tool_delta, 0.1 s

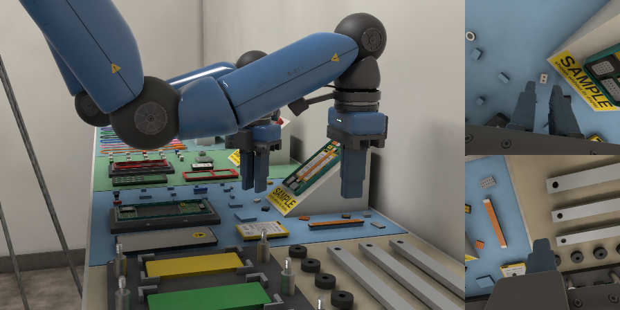R 181 225 752, 0 100 0, 23 0 -97, 0. L 42 281 976, 0 100 0, 77 0 -64, 21. Base. Camera 314, 0 22 98, 100 0 0

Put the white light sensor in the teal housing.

R500500500500500500501 L500500500500500500500 B500500500
